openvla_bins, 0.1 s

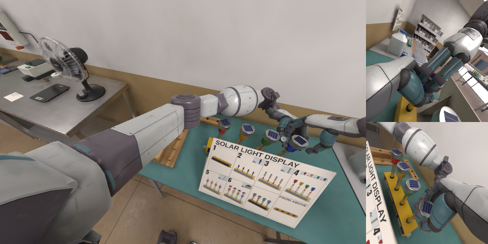R 480 78 499, 2 67 75, -29 -71 64, 64, tips 21 16 153, 33 100 155, 9 101 154. L 480 101 537, -21 95 -25, -97 -18 15, 21, tips 22 -29 153, 23 -85 154, 9 -56 78. Base. Camera 692, 0 -66 -75

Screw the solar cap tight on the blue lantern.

128 127 129 127 112 110 138 128 128 128 128 128 128 128 128 128 128 128 128 128 128 128 12 128 128 128 128 128 128 128 128 128 128 128 128
